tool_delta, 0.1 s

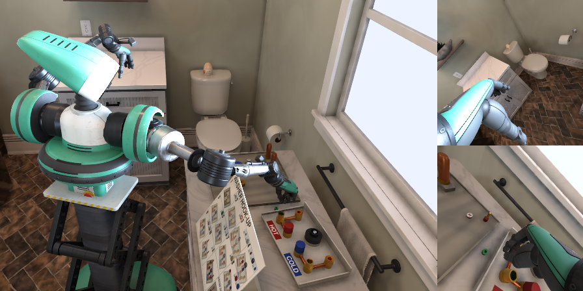R 309 994 1088, 0 100 -1, 93 0 36, 0, tips 15 42 125, 24 52 125, 6 52 126, -9 40 66, -21 39 60. L -394 647 1535, 0 100 0, -22 0 -97, 96, tips 15 12 123, 21 -106 124, 4 -106 125, -13 -107 122, -28 -104 102. Base. Camera 1884, 3 56 83, 100 -4 0

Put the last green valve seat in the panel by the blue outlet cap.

R503500496500500499500t500499499i500504500m500503499r499500500l500500499 B500500500
